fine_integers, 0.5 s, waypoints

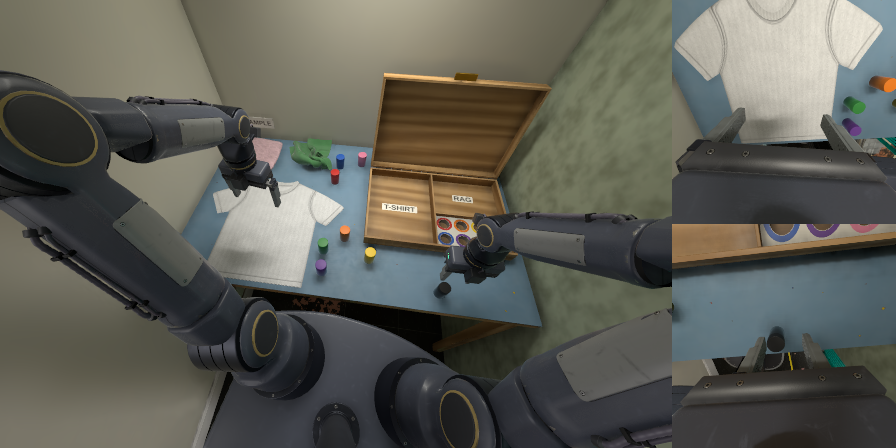R 356 -205 87, 0 0 -100, 16 -99 0, 52. L 389 353 174, 0 0 -100, 0 -100 0, 110. Base. Head 17 57. Camera 39 21 706, 52 16 -84, 29 -96 0
35644,-20496,8689,31274,2454,50,5174,38875,35273,17389,31406,1,-36,11000,0,0,0,2979,9951

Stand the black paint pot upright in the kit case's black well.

33414,-19136,5430,31291,2449,23,5174,38885,35264,17386,31409,0,-16,11000,0,-1,0,2979,9951
